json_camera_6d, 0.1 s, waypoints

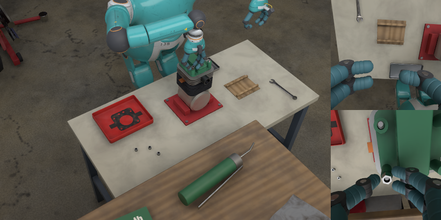R 116 -185 1597, 0 66 75, 87 -37 33, 16, tips 0 -17 145, 12 16 146, -12 16 146. L 395 -374 1692, 1 67 74, -84 41 -36, 32, tips 0 25 129, 12 -24 130, -12 -24 130. Base. Camera 1374, -1 -66 -75
{"right": {"position": [0.116, -0.185, 1.597], "rotation": [-0.498, -0.652, 0.572, 0.867, -0.375, 0.328], "gripper": 0.016, "thumb": [0.000, -0.017, 0.145], "index": [0.012, 0.016, 0.146], "middle": [-0.012, 0.016, 0.146]}, "left": {"position": [0.395, -0.374, 1.692], "rotation": [0.549, 0.618, -0.562, -0.836, 0.414, -0.361], "gripper": 0.032, "thumb": [0.000, 0.025, 0.129], "index": [0.012, -0.024, 0.130], "middle": [-0.012, -0.024, 0.130]}, "base": [0.000, 0.000, 0.000]}

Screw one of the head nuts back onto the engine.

{"right": {"position": [0.118, -0.184, 1.596], "rotation": [-0.995, -0.074, 0.066, 0.099, -0.750, 0.654], "gripper": 0.016, "thumb": [0.000, -0.016, 0.145], "index": [0.012, 0.016, 0.146], "middle": [-0.012, 0.017, 0.146]}, "left": {"position": [0.396, -0.374, 1.693], "rotation": [0.549, 0.618, -0.562, -0.836, 0.414, -0.361], "gripper": 0.033, "thumb": [0.000, 0.026, 0.130], "index": [0.012, -0.024, 0.130], "middle": [-0.012, -0.024, 0.130]}, "base": [0.000, 0.000, 0.000]}
